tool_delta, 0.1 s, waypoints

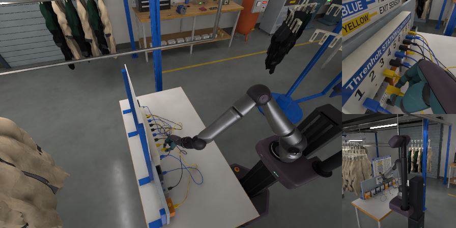R -18 879 478, -55 80 -24, -39 0 92, 4, tips 16 34 125, 15 61 125, 7 45 64, -10 43 57, -21 41 52. Base. Camera 1087, 1 76 65, 100 -1 0

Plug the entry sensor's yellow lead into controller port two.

R511501509500495501496t501508498i501492498m500500500r500500499l500500500 B500500500
